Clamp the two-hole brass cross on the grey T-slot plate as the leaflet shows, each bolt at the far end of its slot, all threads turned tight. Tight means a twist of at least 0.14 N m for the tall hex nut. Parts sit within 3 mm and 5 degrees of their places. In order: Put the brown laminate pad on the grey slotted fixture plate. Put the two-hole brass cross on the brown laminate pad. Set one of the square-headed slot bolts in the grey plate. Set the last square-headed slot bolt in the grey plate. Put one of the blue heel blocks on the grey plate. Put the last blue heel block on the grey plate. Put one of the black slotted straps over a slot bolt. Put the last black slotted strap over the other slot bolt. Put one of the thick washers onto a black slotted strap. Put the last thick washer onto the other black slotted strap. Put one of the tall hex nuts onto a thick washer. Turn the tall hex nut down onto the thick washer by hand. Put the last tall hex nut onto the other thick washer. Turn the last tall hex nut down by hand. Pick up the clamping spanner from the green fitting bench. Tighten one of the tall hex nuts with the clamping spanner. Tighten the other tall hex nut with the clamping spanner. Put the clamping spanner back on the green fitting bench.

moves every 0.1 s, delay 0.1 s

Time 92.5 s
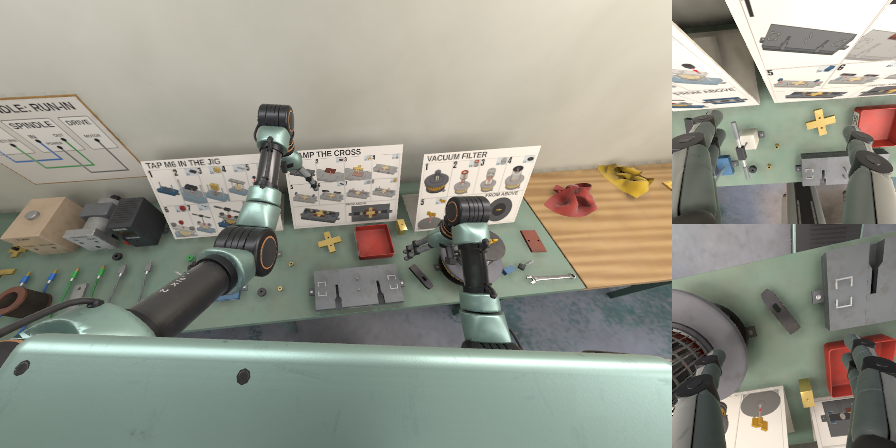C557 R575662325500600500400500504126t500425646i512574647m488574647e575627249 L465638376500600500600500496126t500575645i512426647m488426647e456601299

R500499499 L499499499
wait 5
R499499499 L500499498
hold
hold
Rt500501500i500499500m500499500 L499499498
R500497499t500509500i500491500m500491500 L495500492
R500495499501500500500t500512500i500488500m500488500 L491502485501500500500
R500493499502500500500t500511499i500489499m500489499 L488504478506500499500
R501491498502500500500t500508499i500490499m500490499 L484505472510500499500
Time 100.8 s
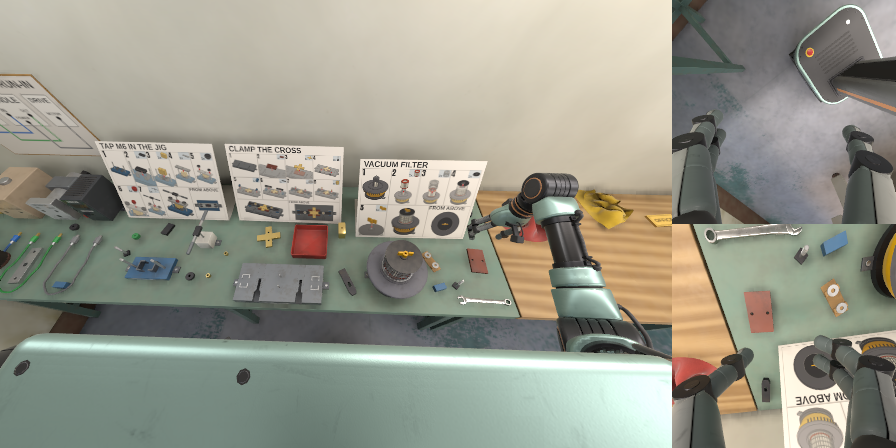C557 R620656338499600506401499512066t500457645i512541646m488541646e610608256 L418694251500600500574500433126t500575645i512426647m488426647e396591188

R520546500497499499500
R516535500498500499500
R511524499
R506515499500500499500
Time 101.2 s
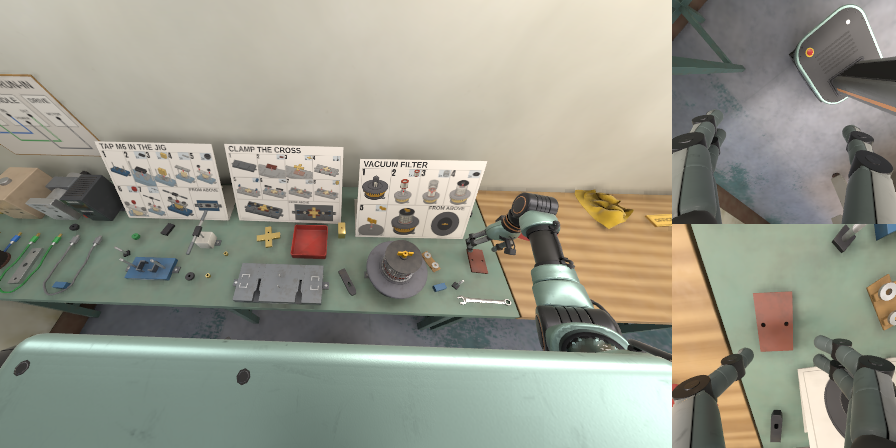C557 R629677338499600500401499512066t500457645i512541646m488541646e605610262 L417694251500600500574500433126t500575645i512426647m488426647e396591188

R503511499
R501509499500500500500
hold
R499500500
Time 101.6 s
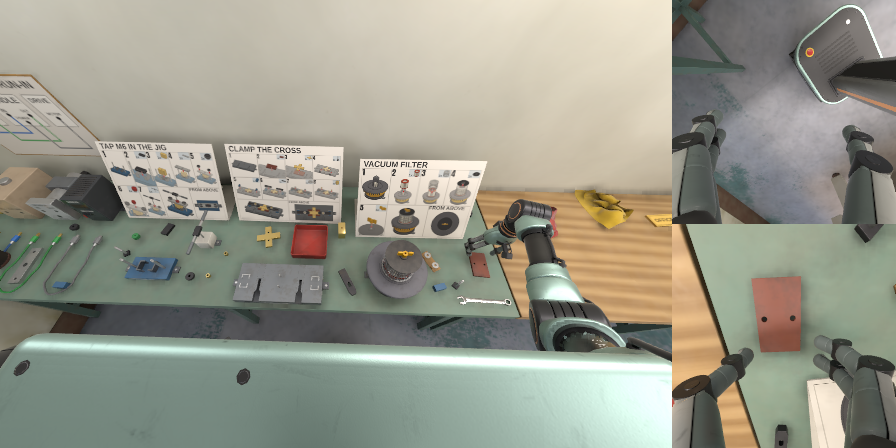C557 R631683338500600500401500511066t500457645i512541646m488541646e603610265 L417694251500600500574500433126t500575645i512426647m488426647e396591188

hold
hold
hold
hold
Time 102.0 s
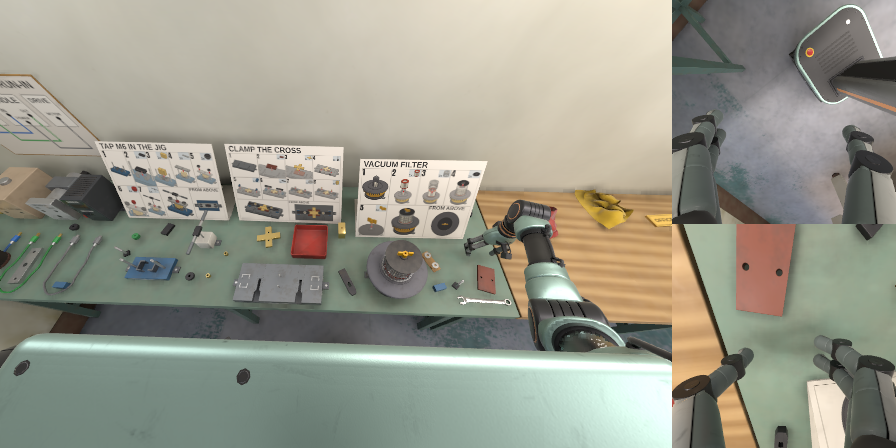C557 R631684338500600500401500512066t500457645i512541646m488541646e603610265 L417694251500600500574500433126t500575645i512426647m488426647e396591188

R501495494500502500500
R502491488500504500500
R505488480500506499500
R506487474500509499500
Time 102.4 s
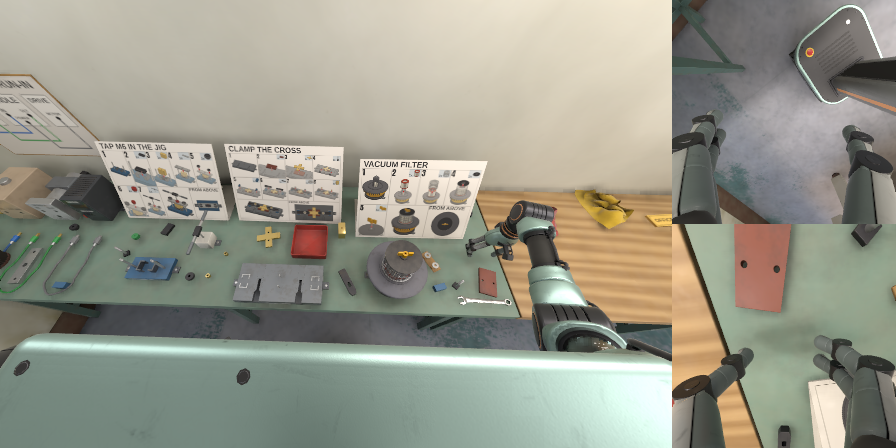C557 R631682335500600500401500514066t500457645i512541646m488541646e605610261 L418694251500600500574500433126t500575645i512426647m488426647e396591188

R506493472500509500500
R505501473500509501500
R503506481500507501500
R502508489500504500500
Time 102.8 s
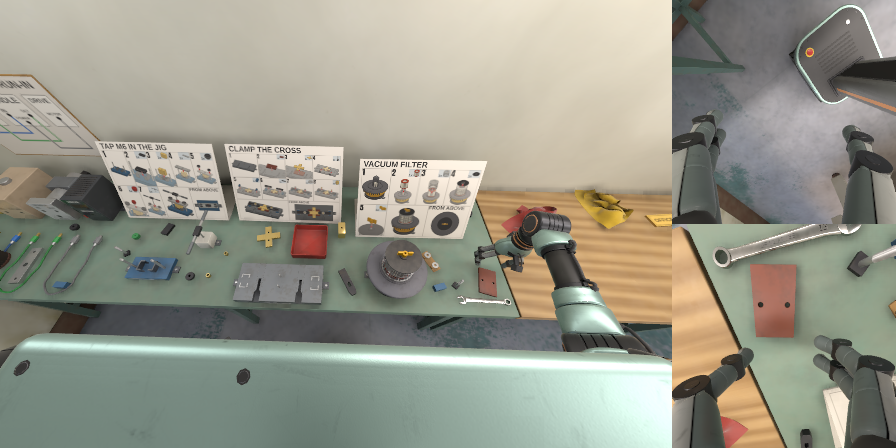C557 R634679324500600500404500528066t500457645i512541646m488541646e612609249 L417694251500600500574500433126t500575645i512426647m488426647e396591189

R501508495
R500507498
R499504499
hold
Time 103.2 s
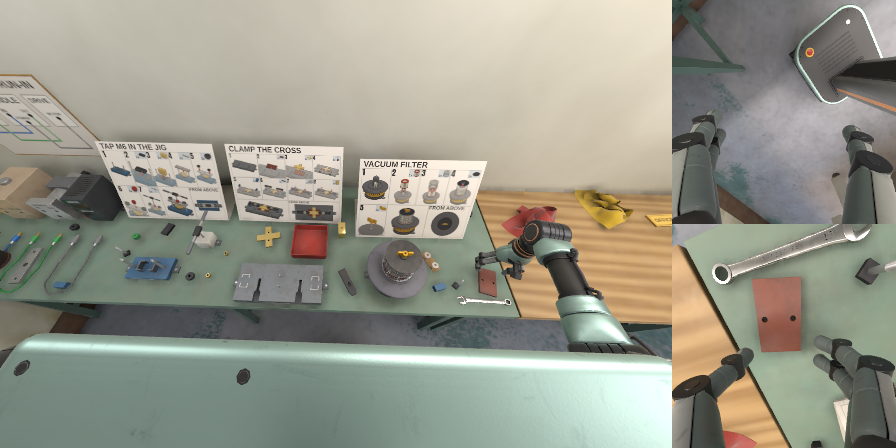C557 R634683321500600500405500531066t500457645i512541646m488541646e612609247 L417694251500600500574500433126t500575645i512426647m488426647e396591188

R500499499
hold
hold
R500499496
R500499493
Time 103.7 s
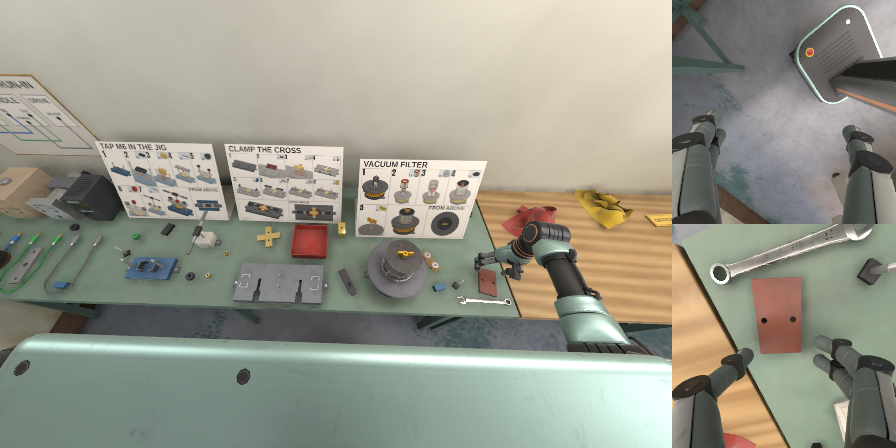C557 R634683321500600500405500531066t500457645i512541646m488541646e612609247 L417694251500600500574500433126t500575645i512426647m488426647e396591189

R500499492500501501500
R501499493
R501499496500500500500
hold
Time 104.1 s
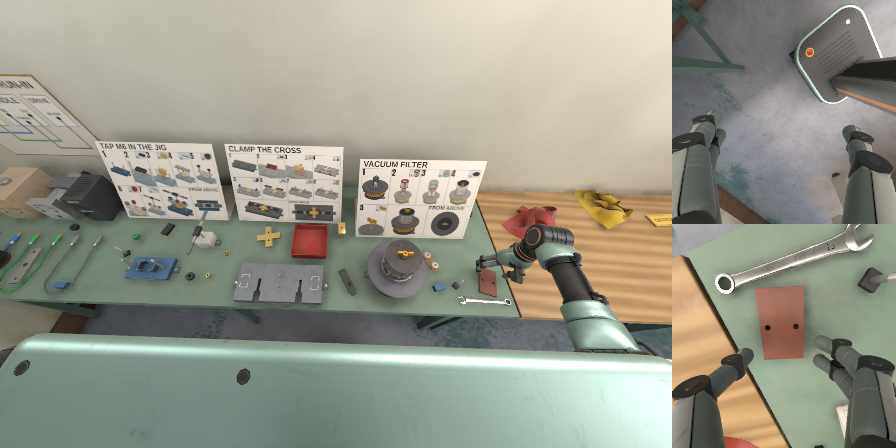C557 R635683318500600500405500532066t500457645i512541646m488541646e613608244 L417694251500600500574500433126t500575645i512426647m488426647e396591189

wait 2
R499499499
hold
R499500498
R499501498
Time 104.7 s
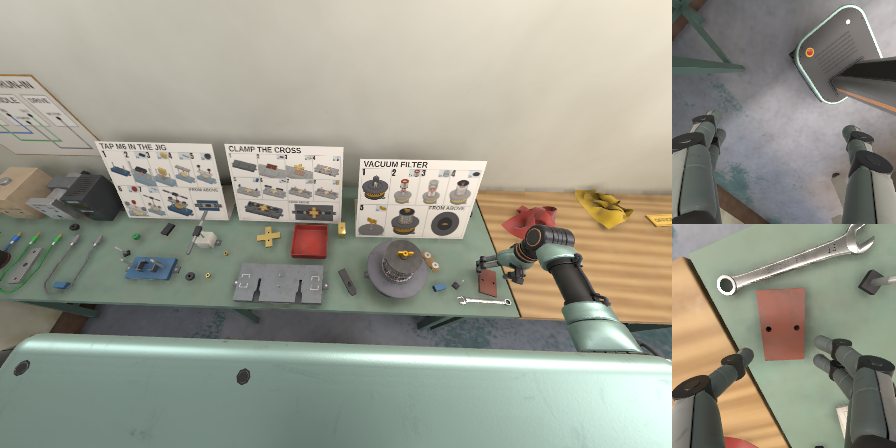C557 R635683318500600500405500532066t500457645i512541646m488541646e614608243 L417694251500600500574500433126t500575645i512426647m488426647e396591188

R499502499
R500504500
R500504500
R500504500
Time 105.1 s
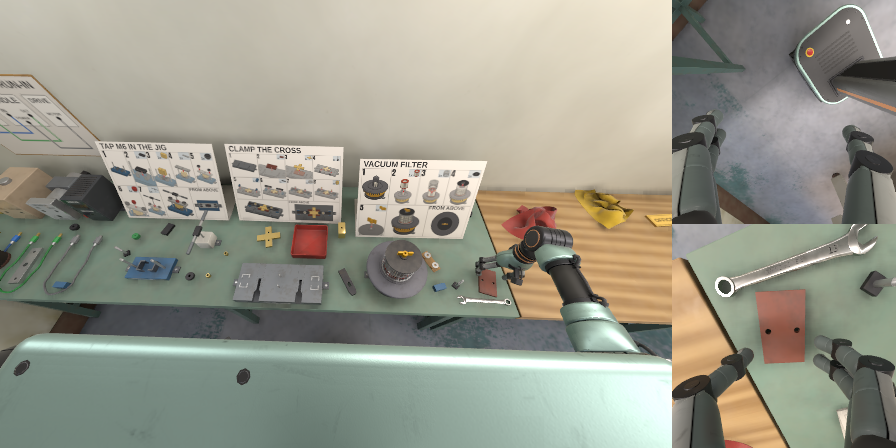C557 R634685318500600500405500532066t500457645i512541646m488541646e613608244 L417694251500600500574500433126t500575645i512426647m488426647e396591189

R500504499
R499504499
R499504499
R500504500
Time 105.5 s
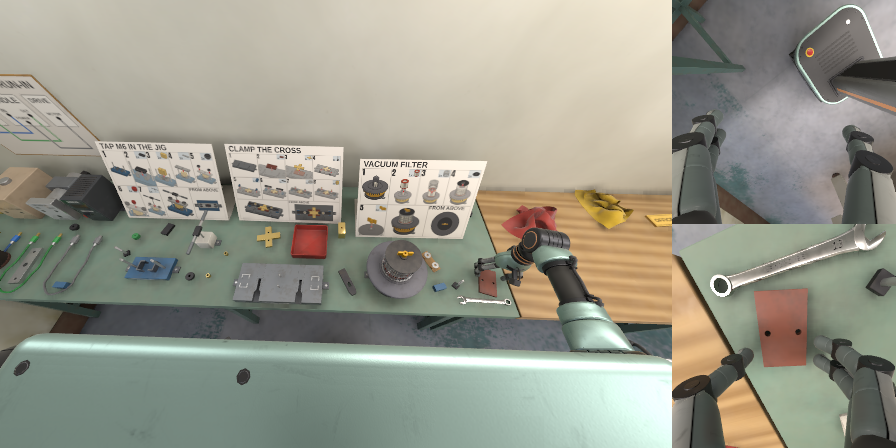C557 R634687318500600500405500531066t500457645i512541646m488541646e612609244 L417694251500600500574500433126t500575645i512426647m488426647e396591188

R500505500
R499504500
R499504500
R500505499
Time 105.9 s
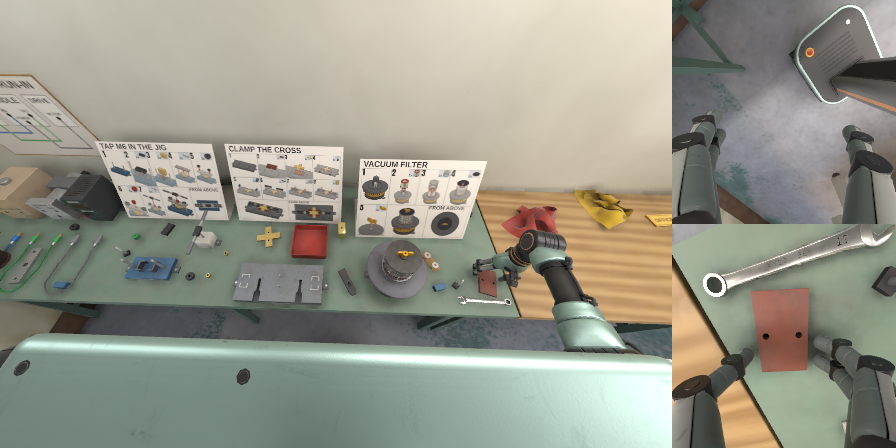C557 R634689318500600500405500532066t500457645i512541646m488541646e611610245 L417694251500600500574500433126t500575645i512426647m488426647e396591188

R500505499
R500499499
hold
hold
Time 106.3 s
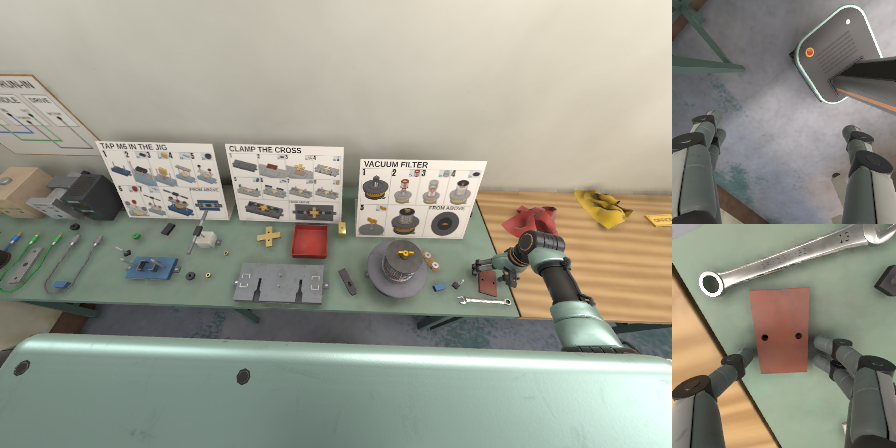C557 R635690318499600500405499531067t500457645i512541646m488541646e611610246 L418694251500600500574500433126t500575645i512426647m488426647e396591189

hold
hold
hold
Rt500505500i500495500m500495500
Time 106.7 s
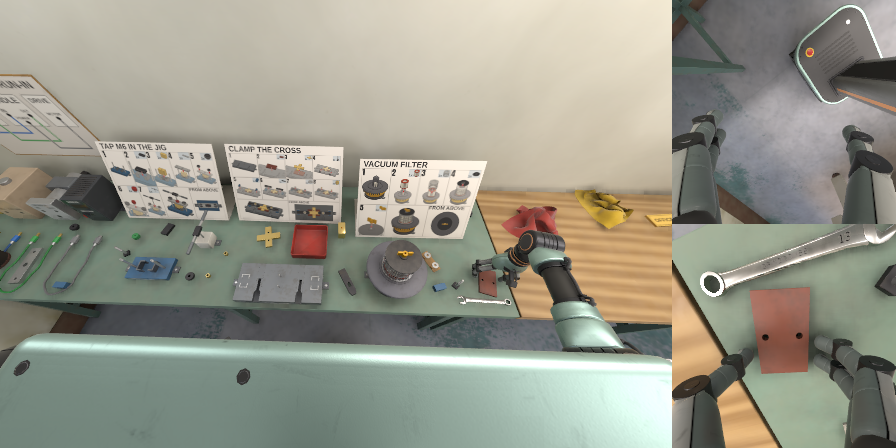C557 R634690318500600500405500531067t500457645i512541646m488541646e611610245 L417694251500600500574500433126t500575645i512426647m488426647e396591188

hold
Rt500505500i500495500m500495500
Rt500505500i500495500m500495500
Rt500505500i500495500m500495500
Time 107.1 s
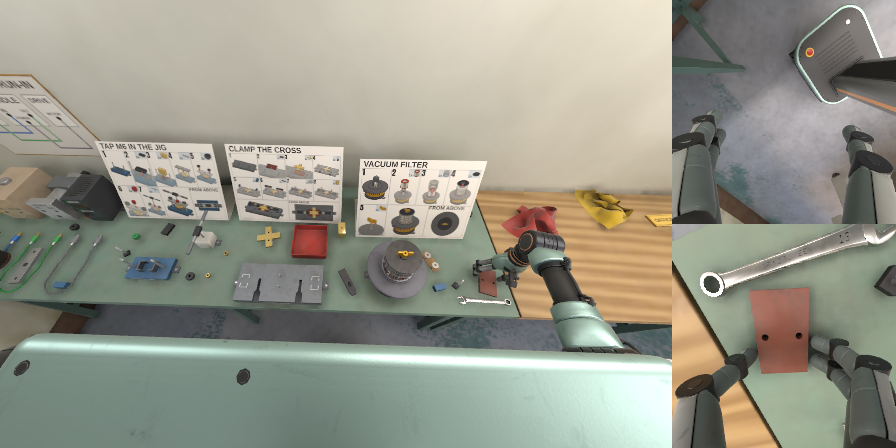C557 R634690318500600500405500532058t500462645i512537646m488537646e611610245 L417694251500600500574500433126t500575645i512426647m488426647e396591188

Rt500505500i500495500m500495500
Rt500502500i500499500m500499500
Rt500511498i500492499m500492499
Rt500520495i500485497m500485497
Rt500525493i500481496m500481496
hold
Rt500525492i500480495m500480495
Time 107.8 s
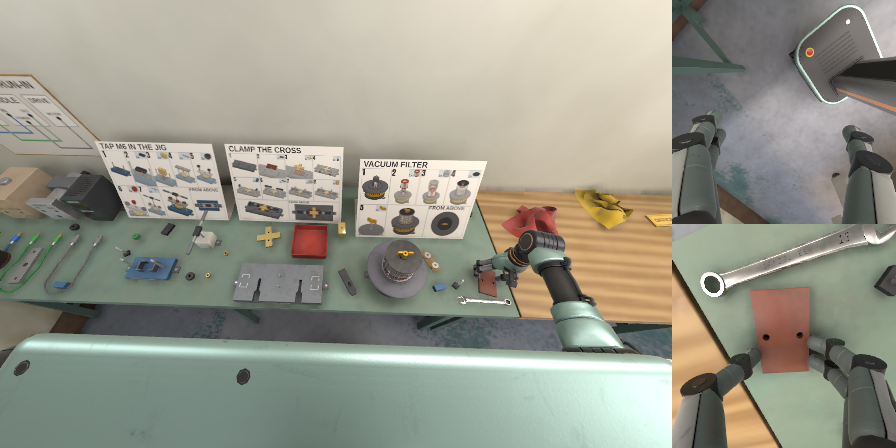C557 R634690318500600500405500532049t500467645i512533647m488533646e611610245 L417694251500600500574500433126t500575645i512426647m488426647e396591189

Rt500521494i500482496m500482496
hold
hold
R500498499t500517495i500486497m500486497
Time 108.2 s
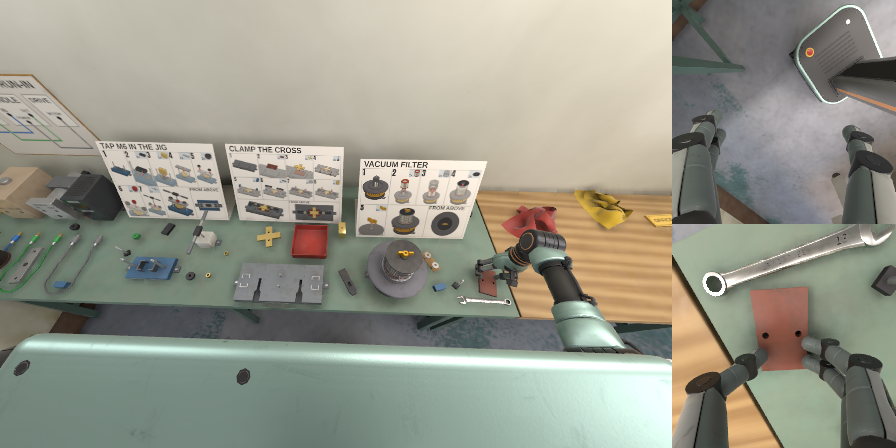C557 R635689318500600500405500531036t500474644i512527645m488528645e611610245 L418694251500600500574500433126t500575645i512426647m488426647e396591189

R499492499
R497483499500501499500t500518494i500485496m500485496
R493477496500504499500
R483472491500511500500
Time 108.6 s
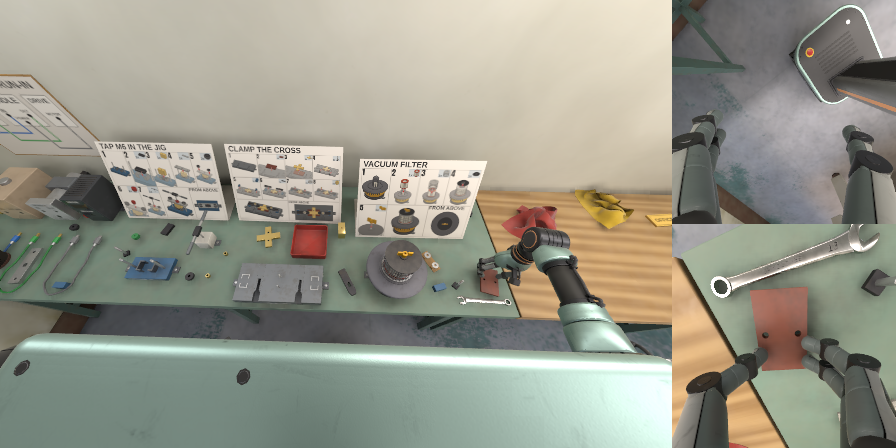C557 R633684317501600500406501533036t500474644i512527646m488527646e612609243 L417694251500600500574500433126t500575645i512426647m488426647e395591188

R474467487500517500500
R468467484500522500500
R464468482500526501500
R460466481500529501500
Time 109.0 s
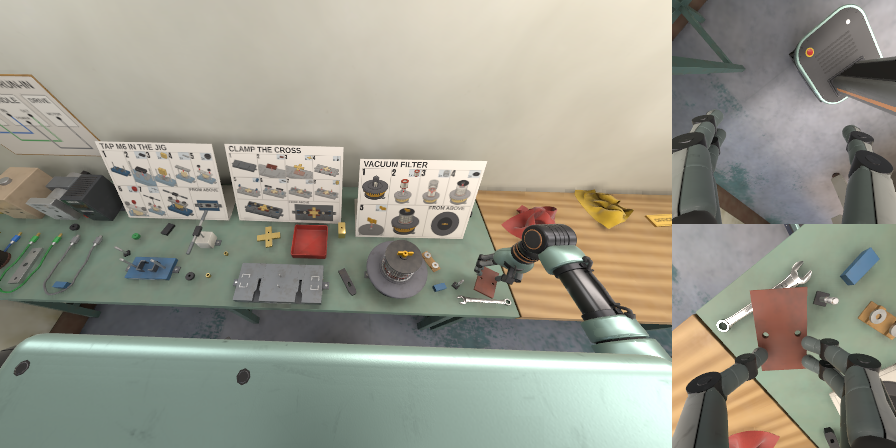C557 R622671312501600500419501558037t500474644i512527646m488527646e619603234 L417694251500600500574500433126t500575645i512426647m488426647e396591189

R458465480500530501500
R455464479500531501500
R455464478499531501500
R456464479499531501500
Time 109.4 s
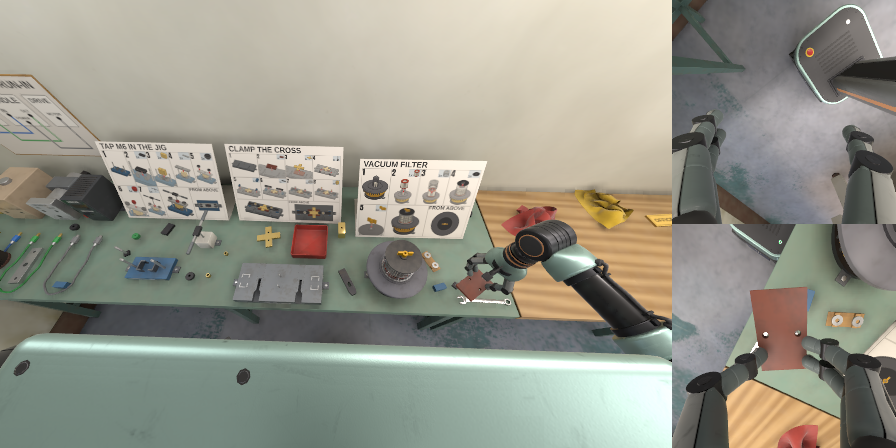C557 R603656303501600500452500588037t500473644i512527646m488527646e626592228 L417694251500600500574500433126t500575645i512426647m488426647e396591189

R458466480500530501500
R464471483500526501500
R471476486499521501500
R480483490499515500500
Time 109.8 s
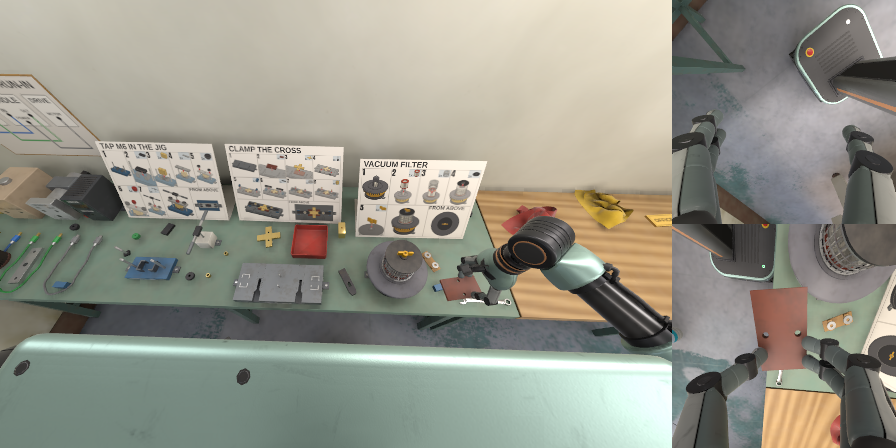C557 R586642295500600500492500600037t500473644i512527646m488527646e629589228 L418694251500600500574500433126t500575645i512426647m488426647e396591189

R488489494500509500500
R494495497500504500500
hold
hold
